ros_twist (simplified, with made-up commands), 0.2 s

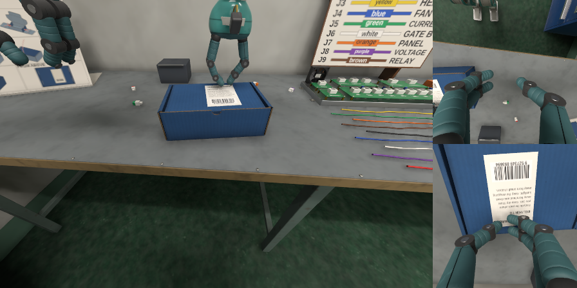R 587 -23 898, 2 5 -100, -10 99 5, 8, tips 0 -13 146, 12 12 147, -12 12 147. L 416 242 987, 0 1 -100, 0 100 1, 39, tips 0 29 146, 12 -27 147, -12 -28 147. Base. Head 0 42. Camera 191 0 1024, 74 0 -67, 0 -100 0

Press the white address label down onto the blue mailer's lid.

right_twist: {linear: {x: 0.002, y: 0.001, z: -0.038}, angular: {x: 0.00, y: 0.00, z: 0.00}}
right_gripper: {position: 0.008}
right_thumb: {thumb_x: 0.000, thumb_y: 0.000, thumb_z: 0.000}
right_index: {index_x: 0.000, index_y: 0.000, index_z: 0.000}
right_middle: {middle_x: 0.000, middle_y: 0.000, middle_z: 0.000}
left_twist: {linear: {x: 0.000, y: 0.000, z: 0.000}, angular: {x: 0.00, y: 0.00, z: 0.00}}
left_gripper: {position: 0.039}
left_thumb: {thumb_x: 0.000, thumb_y: 0.000, thumb_z: 0.000}
left_index: {index_x: 0.000, index_y: 0.000, index_z: 0.000}
left_middle: {middle_x: 0.000, middle_y: 0.000, middle_z: 0.000}
cmd_vel: {linear: {x: 0.000, y: 0.000}, angular: {z: 0.00}}
head: {pan: 0.00, tilt: 0.00}
